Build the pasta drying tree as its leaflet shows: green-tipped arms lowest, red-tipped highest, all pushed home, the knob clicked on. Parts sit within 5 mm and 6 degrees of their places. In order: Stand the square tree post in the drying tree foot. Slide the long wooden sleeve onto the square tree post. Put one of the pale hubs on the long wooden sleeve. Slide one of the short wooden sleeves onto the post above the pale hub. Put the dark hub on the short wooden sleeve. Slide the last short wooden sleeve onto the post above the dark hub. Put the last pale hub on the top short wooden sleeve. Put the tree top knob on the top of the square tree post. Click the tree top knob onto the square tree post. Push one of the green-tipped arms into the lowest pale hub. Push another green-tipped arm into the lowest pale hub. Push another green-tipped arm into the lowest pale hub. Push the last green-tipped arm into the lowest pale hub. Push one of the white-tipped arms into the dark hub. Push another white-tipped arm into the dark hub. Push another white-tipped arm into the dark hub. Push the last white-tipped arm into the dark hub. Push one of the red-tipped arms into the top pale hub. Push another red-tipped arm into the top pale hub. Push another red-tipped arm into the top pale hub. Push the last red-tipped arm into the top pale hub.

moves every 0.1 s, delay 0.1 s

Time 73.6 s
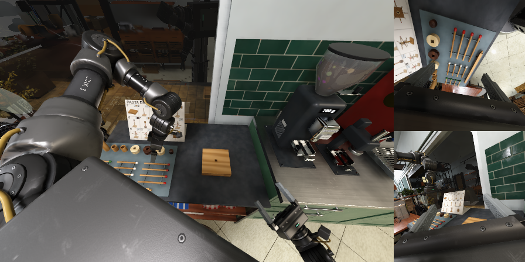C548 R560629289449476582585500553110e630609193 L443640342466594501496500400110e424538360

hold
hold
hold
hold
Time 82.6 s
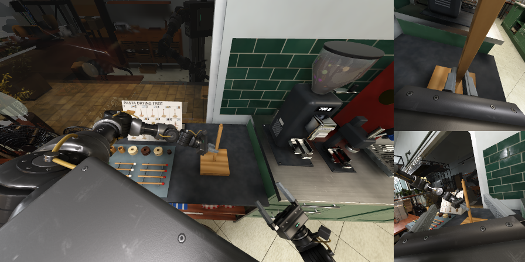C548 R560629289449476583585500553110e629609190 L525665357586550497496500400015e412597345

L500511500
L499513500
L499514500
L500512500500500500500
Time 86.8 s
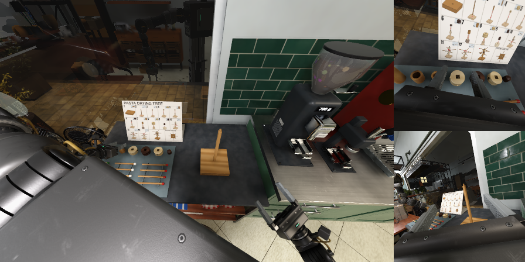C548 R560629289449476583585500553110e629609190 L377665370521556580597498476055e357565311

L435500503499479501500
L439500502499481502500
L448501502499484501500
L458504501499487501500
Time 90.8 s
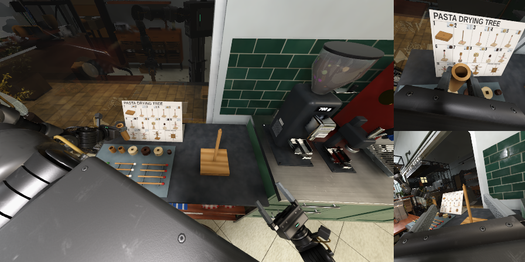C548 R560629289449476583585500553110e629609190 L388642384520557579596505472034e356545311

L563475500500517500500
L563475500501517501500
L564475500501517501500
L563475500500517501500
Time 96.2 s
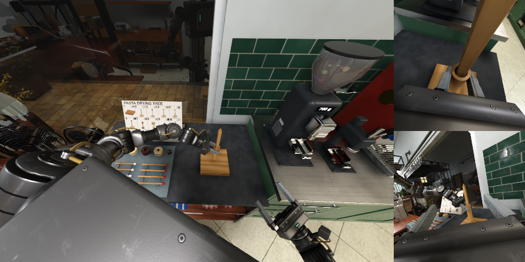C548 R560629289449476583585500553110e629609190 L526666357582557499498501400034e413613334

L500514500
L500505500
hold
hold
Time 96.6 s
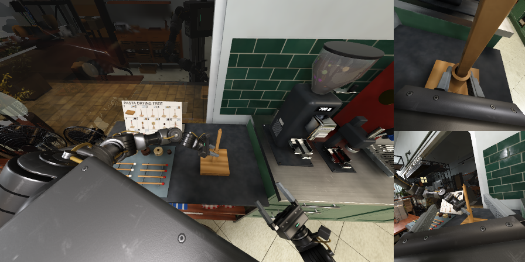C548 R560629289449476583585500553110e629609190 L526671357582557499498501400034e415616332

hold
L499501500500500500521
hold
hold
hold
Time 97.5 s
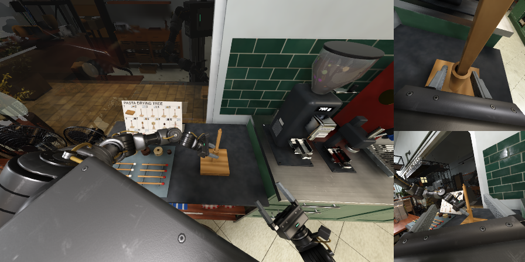C548 R560629289449476583585500553110e628609190 L526672357582557499498501400055e414616332

L472492501500498500503
L461493504500493500500
L452496507499487500510
L444501510499479500500
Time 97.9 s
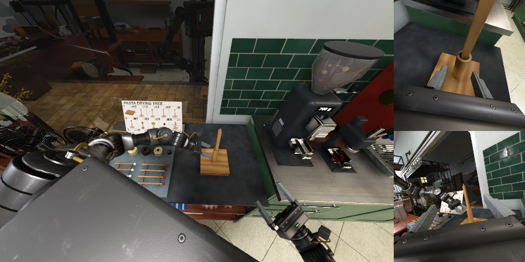C548 R560629289449476582585500553110e628609190 L512669358582558505505501400064e403613330

L437505513499472500507
L434508514499468500500
L430510516499465501505
L431511516500464500500
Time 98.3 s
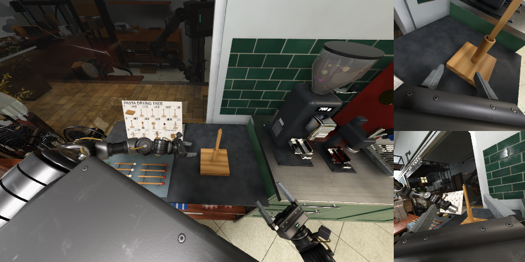C548 R560629289449476582585500553110e629609190 L486671364573559535544499410076e383609317

L431511515500463500500
L432512513500463500500
L433512512501463500500
L437512511502465500500
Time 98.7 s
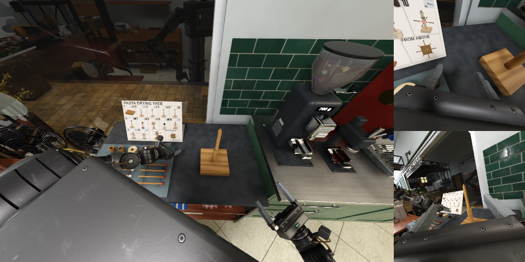C548 R560629289449476582585500553110e629609190 L457675370546559566583498444077e371607304

L440511509502466501500
L450511507501471501500
L459513504501477501500
L471514503501483501500
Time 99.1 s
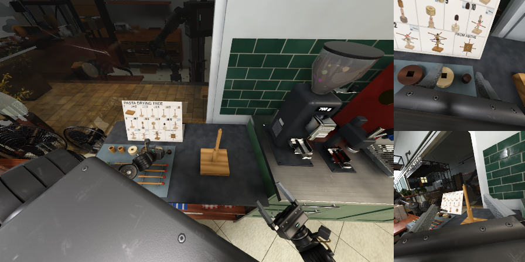C548 R560629289449476582585500553110e629609190 L434679373513558580599499484077e371612293

L482514502500489500500
L491511501500494500500
L496508500
L500505500
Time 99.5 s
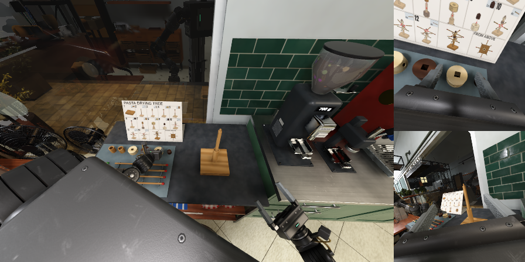C548 R560629289449476583585500553110e629609190 L428684374502558582600499498077e374617289

hold
hold
hold
L500504502
L500509504
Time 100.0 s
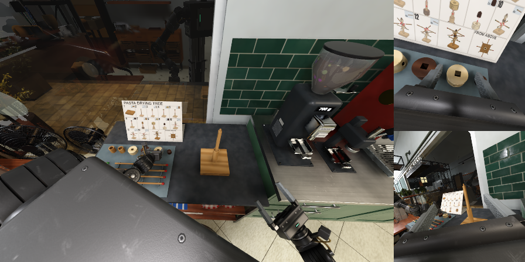C548 R560629289449476583585500553110e629609190 L427685374502558582600500498077e375618289

L501515506
L501520508
L501520509
L500518507
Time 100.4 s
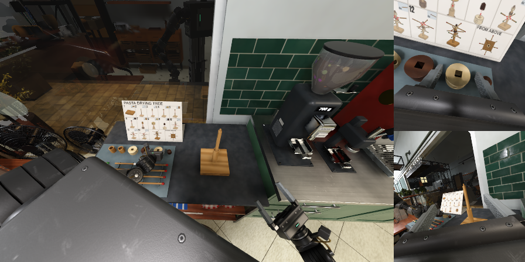C548 R560629289449476583585500553110e629609190 L428691377502557582600500498077e378621290

L500514505
L500509503500500500460
L500504501500500501460
L500501500500500500460
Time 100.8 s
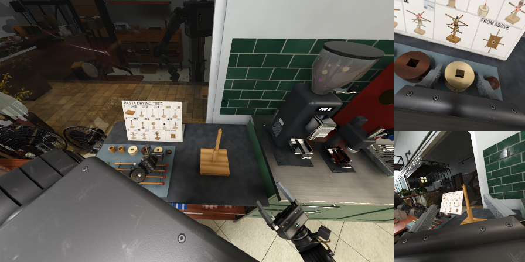C548 R560629289449476583585500553110e629609190 L428697379502557582600500498077e382624291

L501500500500500500460
L500500500500500500460
L500500500500500500490
L500499500500500500490
L500495500500500500490
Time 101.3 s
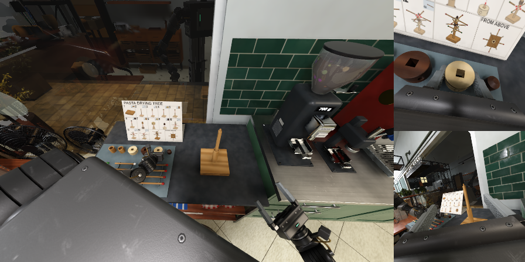C548 R560629289449476583585500553110e629609190 L428698379501557582600500498059e382624291

L500490500
L501482500
L505473499500502500500
L513465498500506500500
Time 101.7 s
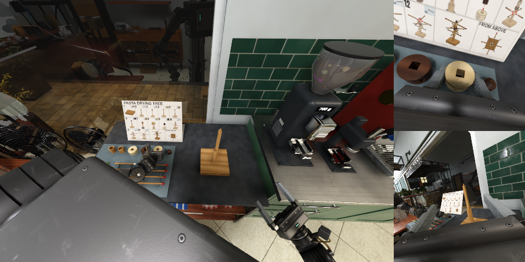C548 R560629289449476583585500553110e629609190 L428693379502557582600500498059e380622291

L523459498500511500500
L535456497500516499500
L543455495500520499500
L549453494500522499500
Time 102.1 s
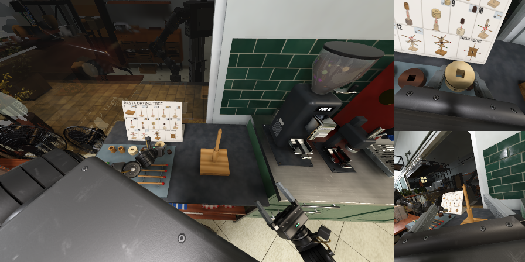C548 R560629289449476582585500553110e629609190 L437677378513558581599500484059e373614295

L552453493500524499500
L552454492500524499500
L552453491499525499500
L552453491499525499500
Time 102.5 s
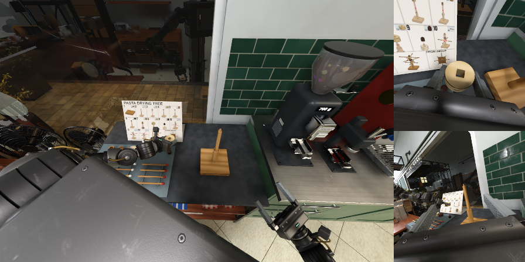C548 R560629289449476583585500553110e629609190 L458658375539557572588499453059e369603306

L552454490499525499500
L551454490499524499500
L550453490498524499500
L550453490498525499500
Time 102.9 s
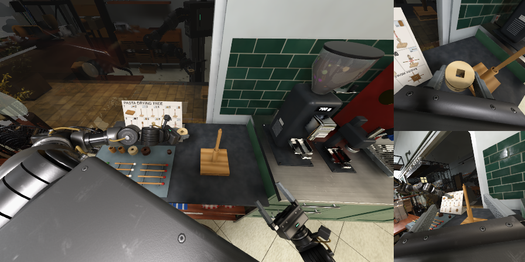C548 R560629289449476583585500553110e629609190 L477641371559557557570498429059e373594319

L550454489498525500500
L550455489499524500500
L550456489499524500500
L547465488500522500500
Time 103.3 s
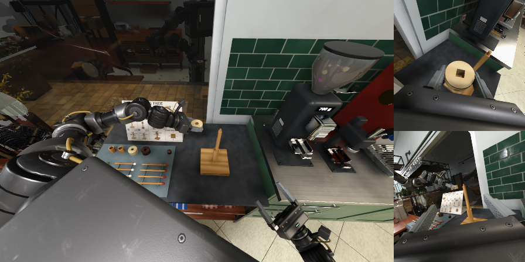C548 R560629289449476583585500553110e629609190 L500620366577557530538497408059e386590335

L545475486501520500500
L540487485502518500500
L533498486502514501500
L524504488502510500500
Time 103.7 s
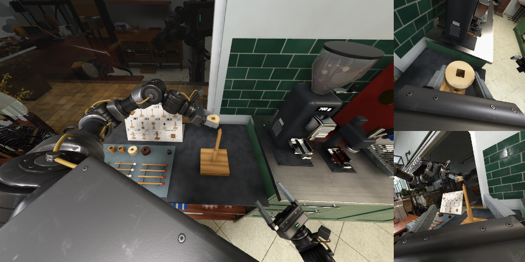C548 R560629289449476583585500553110e628609190 L518609361582557507510498400059e404589346

L516506492501506500500
L508506496501503500500
L503505498
L500504499
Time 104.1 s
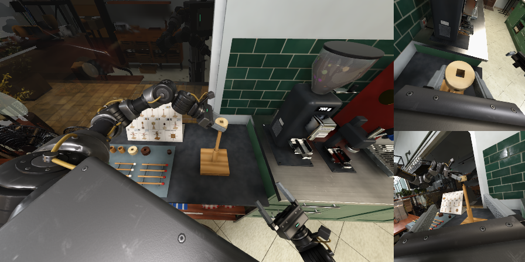C548 R560629289449476583585500553110e628609190 L526611357582558499499500400059e412591349

L499503500
L500502500
L500502500
L500502500
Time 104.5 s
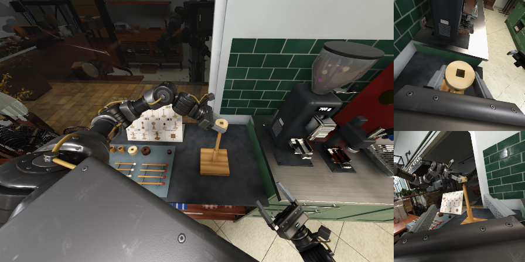C548 R560629289449476583585500553110e629609190 L526613357582558499499500400059e412592348

hold
hold
hold
L500502500
L500505500
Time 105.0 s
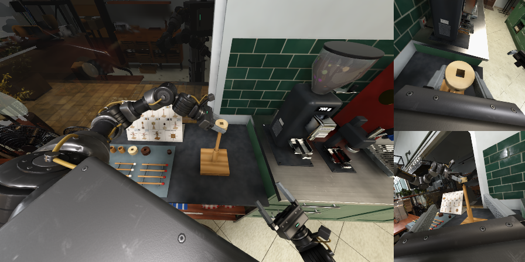C548 R560629289449476583585500553110e629609190 L526613357582558499499500400059e412592348

L500509500
L500512500
L500513500
L500512500
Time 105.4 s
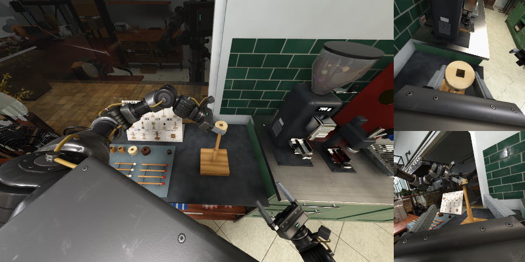C548 R560629289449476583585500553110e629609190 L526616357582558499499500400059e412594347

L499510500
L499507500
hold
hold
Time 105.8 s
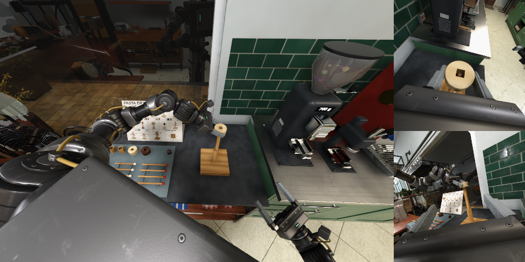C548 R560629289449476583585500553110e629609190 L526621357582558499499500400059e411596345

hold
L500506499
L500515499
L500527500
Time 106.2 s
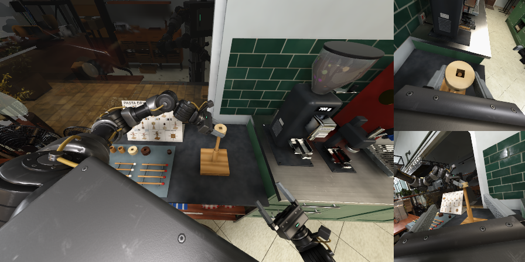C548 R560629289449476583585500553110e629609190 L526622357582558499499500400059e411597345

L500536500
L500544500
L500546500500500499500
L500547500
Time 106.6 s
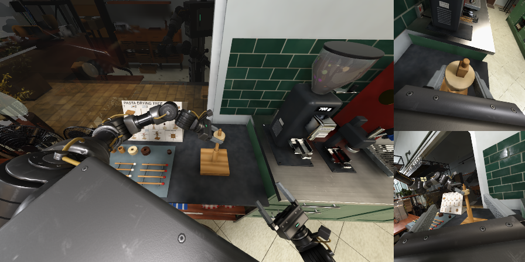C548 R560629289449476583585500553110e629609190 L526634357582558499499500400059e411604341

L499545499500500500500
L499541499
L500534500
L500523500
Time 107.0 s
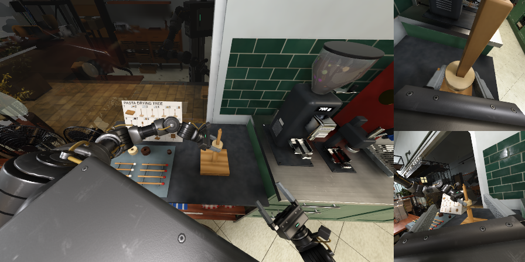C548 R560629289449476583585500553110e629609190 L526655357582557499498500400059e412612335

L500512500
L500504500
hold
hold
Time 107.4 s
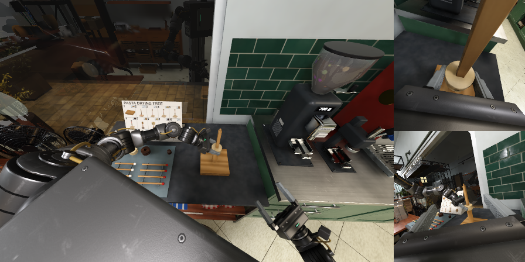C548 R560629289449476583585500553110e629609190 L526662357582557499499500400059e413614333

hold
L500501500499500500519
hold
hold
hold
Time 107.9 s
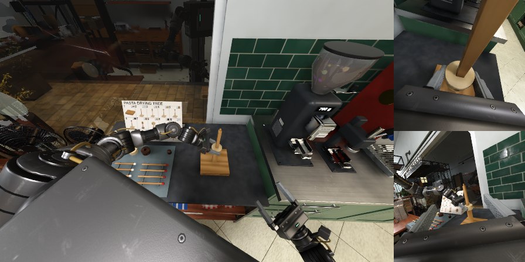C548 R560629289449476583585500553110e629609190 L526662357582557499499500400059e413614333

hold
hold
L498499500
L494497500
L486495500
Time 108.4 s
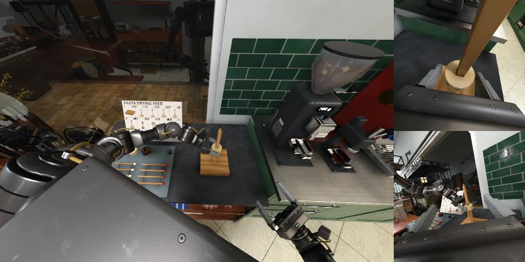C548 R560629289449476583585500553110e628609190 L526662357582557499499500400078e412614333

L478493500
L469493500500499500497
L462493499
L454495499501497499500
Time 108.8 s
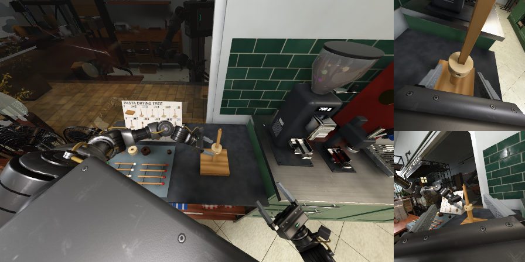C548 R560629289449476582585500553110e629609190 L515659357582557499500500400076e404611332

L447499498501495498492
L442503497501492498483
L438506499501489498500
L436508502501486498496
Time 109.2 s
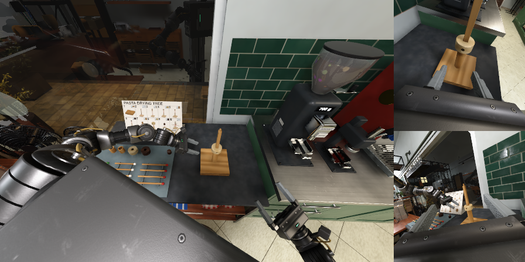C548 R560629289449476582585500553110e629609190 L493659357583556508509501400058e385604325

L435510505501484498500
L434511508501481499500
L434511511500478500500
L434511513500476500500
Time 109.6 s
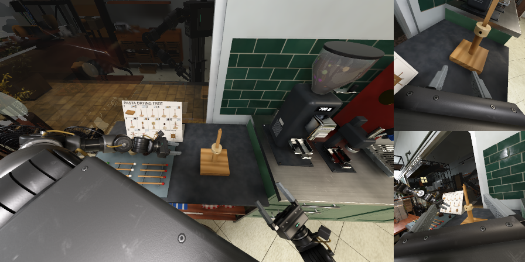C548 R560629289449476582585500553110e629609190 L466663359579554528532502405054e367592313

L432512514500476500500
L432511514500476500500
L431511514499476501500
L430512513499475501500
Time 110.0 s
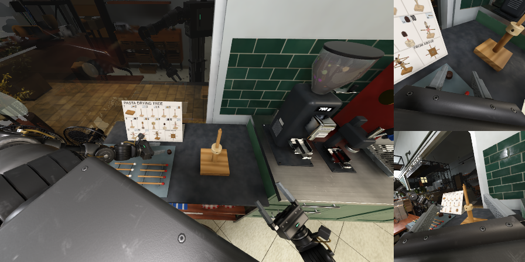C548 R560629289449476582585500553110e629609190 L438667365565555552562501421054e359582306

L432512513500476500500
L431512512500476500500
L430512512499476500500
L429512511499476500500
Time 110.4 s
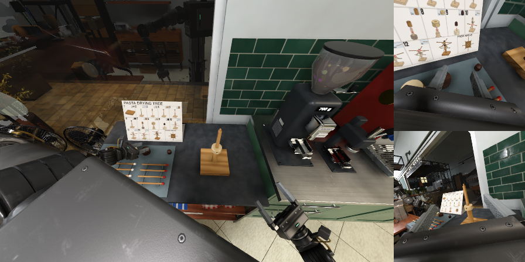C548 R560629289449476582585500553110e629609190 L409672370545556570584500446054e355578303

L430512511500476501500
L432511510500476501500
L437510509500478500500
L445511506499481500500
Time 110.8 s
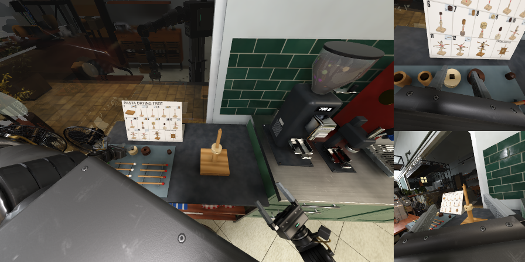C548 R560629289449476583585500553110e629609190 L382676374520557580597500475054e354578299

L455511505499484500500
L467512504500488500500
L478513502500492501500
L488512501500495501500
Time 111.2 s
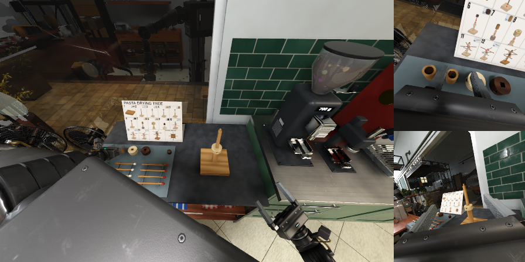C548 R560629289449476583585500553110e629609190 L366680376506557582600499494054e354582296

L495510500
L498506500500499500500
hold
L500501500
